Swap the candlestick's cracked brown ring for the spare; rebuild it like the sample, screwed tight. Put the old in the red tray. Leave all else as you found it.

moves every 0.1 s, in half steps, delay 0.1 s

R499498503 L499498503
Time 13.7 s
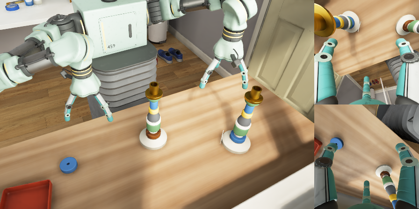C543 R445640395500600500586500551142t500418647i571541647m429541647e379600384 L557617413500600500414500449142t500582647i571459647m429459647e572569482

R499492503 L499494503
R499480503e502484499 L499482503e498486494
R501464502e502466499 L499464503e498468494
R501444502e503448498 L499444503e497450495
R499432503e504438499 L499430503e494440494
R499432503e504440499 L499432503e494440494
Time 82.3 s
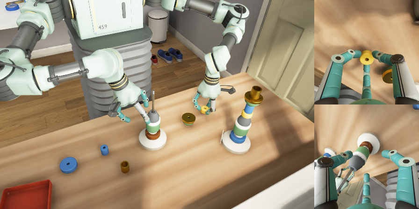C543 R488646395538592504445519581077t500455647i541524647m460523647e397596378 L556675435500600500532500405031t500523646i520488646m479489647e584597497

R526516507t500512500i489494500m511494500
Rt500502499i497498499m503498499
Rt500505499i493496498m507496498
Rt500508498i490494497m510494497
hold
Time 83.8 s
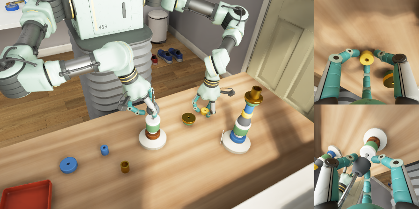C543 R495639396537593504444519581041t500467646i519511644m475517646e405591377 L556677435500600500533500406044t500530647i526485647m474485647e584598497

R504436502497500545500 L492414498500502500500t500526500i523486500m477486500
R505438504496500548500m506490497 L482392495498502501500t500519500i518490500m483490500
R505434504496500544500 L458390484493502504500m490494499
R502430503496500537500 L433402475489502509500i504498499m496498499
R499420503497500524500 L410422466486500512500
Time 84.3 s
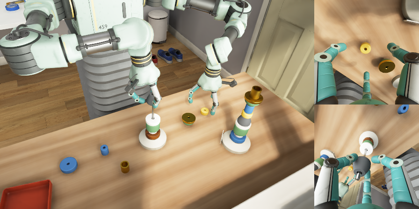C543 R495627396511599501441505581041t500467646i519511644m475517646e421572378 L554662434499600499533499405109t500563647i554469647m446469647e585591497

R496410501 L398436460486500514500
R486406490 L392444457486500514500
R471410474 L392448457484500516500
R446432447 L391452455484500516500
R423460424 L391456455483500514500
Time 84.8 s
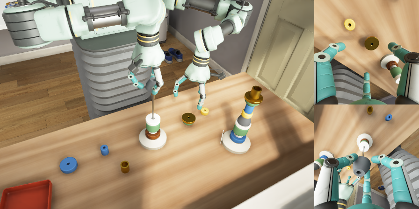C543 R494611395500600500441500581041t500467647i519511644m474517646e425557382 L535650426491599489533493406112t500564647i555468646m445468647e583590488

R407496408 L391468445482500517500
R403522401 L394484438481500518500
R405554405m506489497 L410502437481500518500
R413578413 L429512444483500514500
R421596421 L456514462488500511500
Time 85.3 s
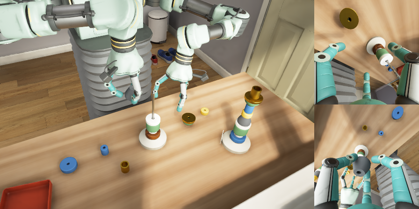C543 R478610378500600500441500581041t500467647i519511644m474517646e408556379 L515645414480595477534485407112t500564647i555468646m445468647e577594476

R428606428
R430610431
R433612432
R432612430
R433614432
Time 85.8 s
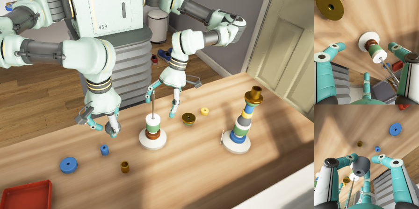C543 R464630363500600500441500581041t500467647i519511644m473516647e395568377 L509646409476593473535482408112t500564647i555468646m445468647e574598473

R435616435
R440622442
R453628455
R466630467
R481618482
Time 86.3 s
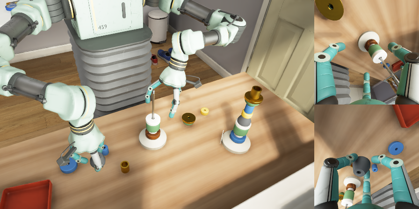C543 R452654350500600500441500581041t500467647i519511644m473516647e388582377 L509646409476593472535482408112t500564647i555468646m445468647e575598473

R490598492
R496564501
hold
R499510503
hold
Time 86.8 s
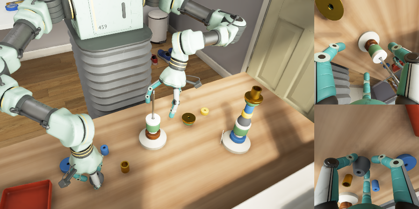C543 R450672348500600500441500581041t500467647i519511644m473516647e389593378 L509647409476593472535482408112t500564647i555468646m445468647e575598473

hold
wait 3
R502496503 L501498502
hold
hold
R499496503
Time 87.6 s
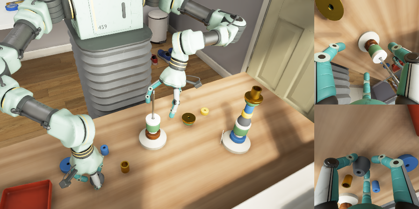C543 R450672348500600500441500581041t500467647i519511644m473516647e389593378 L510647409476593472535482408112t500564647i555468646m445468647e575598473

hold
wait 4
R499508503 L490506492t500490500i492504500m507504500
R499518503 L481516482t500487500i489506500m510506500
R499524503 L467528469i489506500m510506500
R500524500 L460532462t500495500i489506500m510506500
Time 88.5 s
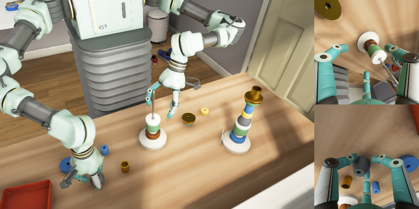C543 R450674348500600500441500581041t500467647i519511644m473516647e389593378 L508648407476593472535482408093t500554647i547473646m452472647e574599472

R500520500 L461530463t500497500i489506500m510506500
R499514503 L468524471t500496500i490506500m510506500
R499508503 L479516483t500494500i490506500m510506500
Lt500489500i496503500m505503500
Lt500488500i496503500m505502500
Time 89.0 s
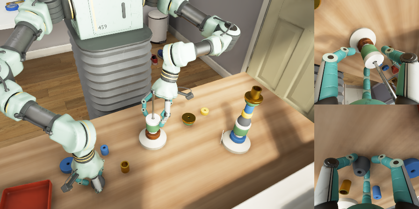C543 R450678348500600500441500581041t500467647i519511644m473516647e390596378 L502654401476593473535482408066t500546647i532481647m466481647e568603465

Lt500499500i498501500m502501500
Lt500498499i492504498m508505498
Lt500494498i489506497m512507497
Rt500506498m505493497 L501496502i490506497
Rt500502499m502497499 L500488500t500491498i493504498m510507497
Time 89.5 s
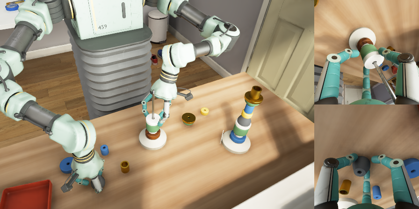C543 R450678348500600500441500581041t500467647i519511644m473516646e390596378 L502654401476593472535482408049t500540646i522487644m472482646e567603464

R501498504500502500500t500499500i501500500m499500500 L500476500i496503499m509509497
R501498504t500498500i502501500m498501500 L500456500
Rt500497500i503502500m497502500 L499438503m508510497
Rt500496500i504503500m496502500 L499420503
R499494503t500488500i515509502m488506500 L499410503m507511497
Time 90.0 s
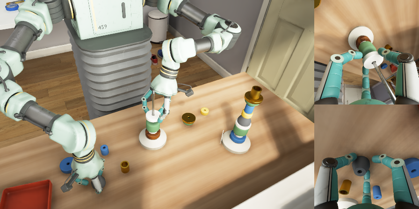C543 R450678348501600500441500581047t500464646i521512644m472517646e390596378 L501648400476593472535482408045t500539646i518490643m473481646e568600463

R499474503t500477500i523513503m478512500 L500410500507500493500
R499448503t500472499i527515502m470517498 L500416500516500484500
R503414508t500484500i521512501m482510500 L497422499528500477500
R507390517501498497500t500495500m493503500 L497424499532500472500m507512497
R519392547500498493500m501499501 L496426498535500469500
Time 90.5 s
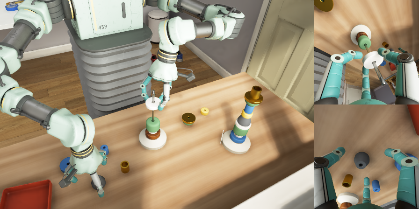C543 R450670348501600500441500581110t500435647i551529647m443533646e389593378 L501632400483597481533487407045t500539646i518490643m473481646e566586458

R535408578501498487500 L496424498533500471500
R545432604503500483500t500501500 L497420499525500476500
R553450619504500481500 L501414502516500484500
R555462626503500479500 L510410508
R557468628503500479500 L526410517m506513496
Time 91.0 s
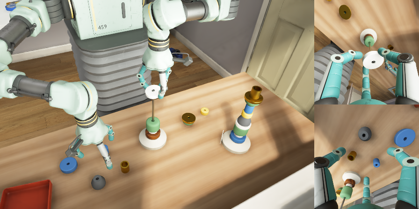C543 R458655364510599501441505581110t500437647i554531647m445531647e384586378 L501617400499600499532499405045t500539646i518490643m473482647e555566448

R558468630502500477500 L558430533
R561470628503500476500 L588454552
R573480617504500473500 L613484564
R584494600504500473500 L621506570
R587508569504500473500 L623530569
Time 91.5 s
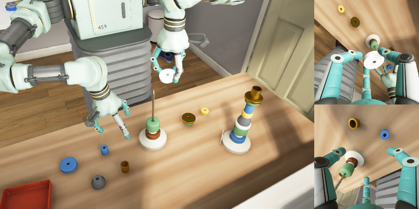C543 R472650390527596502443514581110t500437647i554531647m445531647e386591378 L517607409500600500532500405046t500539646i518490643m472483646e565557460

R578516542504500478500 L619550567
R555514521502500484500 L613566564
L607576563
L604580563
L604582563
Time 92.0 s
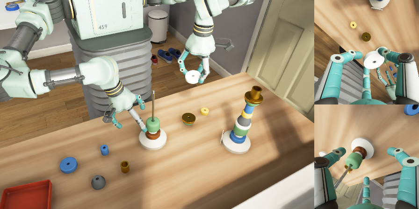C543 R482652395536593504444518581110t500437647i554531647m445531647e392597378 L538618420500600500532500405046t500539646i518490643m472483646e577563476

L603584561
L605584560
L605584560
L605584560
L603584561
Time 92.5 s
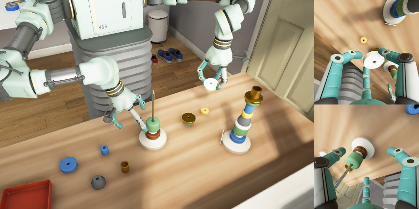C543 R483653395537593504444519581110t500437647i554531647m445531647e392597378 L560636433500600500532500405046t500539646i518490643m472483646e586575498

L602584559
L598588557
L590596553
L572610543
L553618532
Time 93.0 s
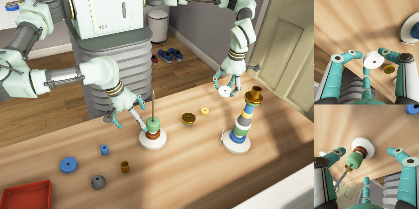C543 R483652395537593504445519581110t500437647i554531647m445531647e392597378 L579655443499600500532500405046t500539646i518490643m472483646e588583512

L531612521
L514594510
L503560505
L497530502
L497510502
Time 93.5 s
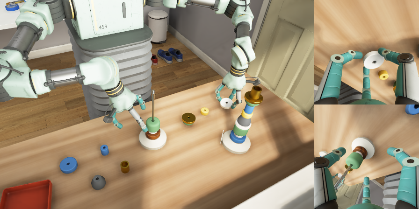C543 R483653395537593504444519581110t500437647i554531647m445531647e392597378 L583672446500600500532500405046t500539646i518490643m472483646e588590513

hold
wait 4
R496498501 L497494499
L496494498
hold
hold
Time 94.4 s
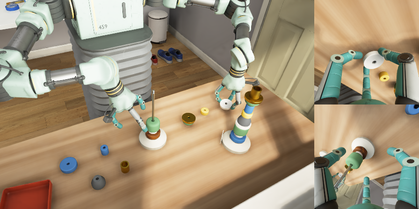C543 R483653395537593504445519581110t500437647i554531647m445531647e392597378 L583673446500600500532500405046t500539646i518490643m472483646e587590512

hold
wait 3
R511508502502500499500t500508500i493496500m507496500 L497508502
R527518504t500512500i490494500m510495500 L497520502
R545530506i490494500m510495500 L497528502
R554534509t500506500i490494500m510494500 L498526501
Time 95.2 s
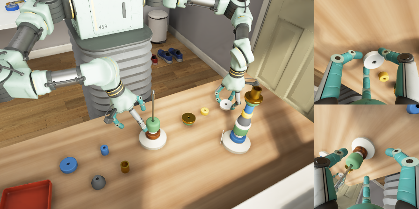C543 R484654395537593504445518581097t500444647i548528647m451528647e393598378 L583674445500600500532500405046t500539646i518490643m472483646e587591512

R552532509t500504500i490494500m510494500 L498522501
R542526508t500504500i490494500m510494500 L498516501
R526516507499500498500t500507500i489494500m510494500
Rt500512500i495497500m509495500
Rt500512500i495497500m505497500
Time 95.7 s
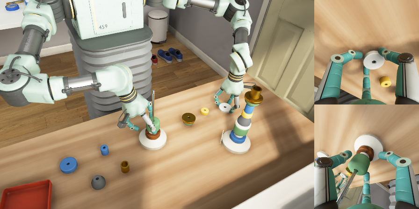C543 R493660396537593505444518581068t500453647i534519647m465520647e402602379 L583678445500600500532500405046t500540646i518490643m472483646e587593511

Rt500501499i497498499m503498499 L498502501502500499500
Rt500502499i492495498m507496498
Rt500506498i489494496m511493496
Rm509494497 Lt500494499m505507498
R500488500t500509498i493496498 Lt500498500m502503500
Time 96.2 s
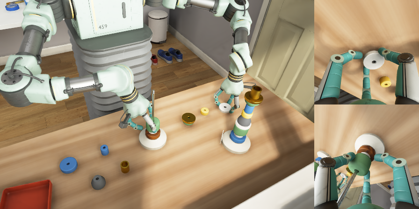C543 R494660397537593504445519581050t500461646i524513645m473517646e403603379 L583678445500600500532500405046t500540646i518490643m472483646e587593511

R500476500m507493498 L497502502502498499500t500501500i501500500m499500500
R500454500m507492498 Lt500502500i502499500m498499500
R500434500m507491498 Lt500503500i503498500m497499500
R498416501 Lt500505500i504497500m496498500
R497406499t500507499m507490497 L498498504t500514500i520488503m485493501
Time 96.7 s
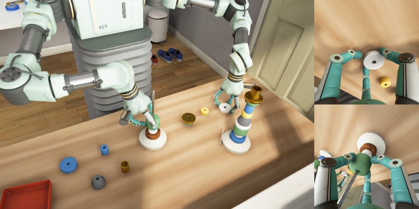C543 R494655397537593504445519581043t500463646i517510643m474518646e404600379 L583678445500600500533500406049t500541646i519489643m471482645e587593511

R497400499 L498480504t500520500i523486503m480490501
R497402499499500506500 L497454502500500500500t500518499i519489502m479489500
R498410501498500518500m506489497 L493418500t500503500i511494501
R501418502497500531500 L484392494498502501500t500494500m499500500
R503424501496500544500 L455396482495502503500t500491501m504503501
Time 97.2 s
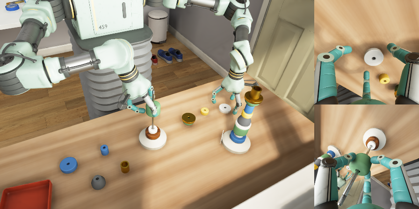C543 R494636396533594504444517581043t500463646i517510643m474518646e408584377 L582671445500600500533500406097t500560646i544475647m449471646e588589513

R503426501496500548500 L421416468493502507500i501499500m505503501
R503426501495500547500 L393446458489500509500
R503424501495500539500 L376468451489500512500
R501416502496500527500 L367482449487500513500
R497406502m506488497 L365490448487500513500
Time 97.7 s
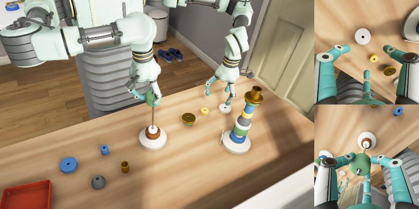C543 R494624396507600501441503581043t500463646i517510643m473518647e422567379 L569658439496600495532496405089t500552647i545474647m454474647e588587510

R491398504 L365490448484500513500
R478400507 L364492447484500513500
R446418517 L365490446484500513500e479522422
R411444528 L365490446487500513500e474528418
R383482537 L366490447486500512500e471528416
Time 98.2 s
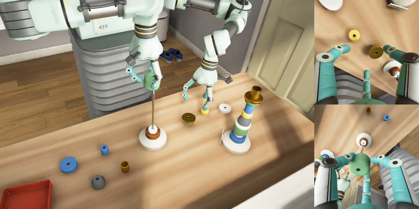C543 R492606397500600500441500581044t500462647i517510643m472516647e423553383 L543657428488598486533490406089t500552647i545474647m454474647e585592497

R371514540 L365492446484500513500e463538416
R384558539 L371502440484500516500e460542418
R404592533 L382510435482500517500
R428620526 L405518436482500517500
R446634519 L429520444484500516500
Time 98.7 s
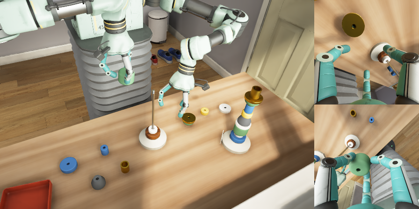C543 R470610404501600500441501581044t500462647i517510643m472516647e405557379 L518657416479595476534484407089t500552647i545474647m454474647e579598481

R455642518 L457516461488500511500
R459644518 L477508479
R461644517
R465646516
R472646512
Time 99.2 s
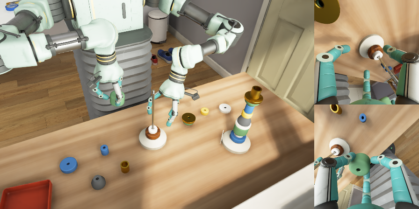C543 R461638407500600500441500581044t500462647i517510643m472516647e398576376 L509660408473591469535480409089t500552647i545474647m454474647e574604476

R479644509
R487626506
R493604504
R498566504
R499534503
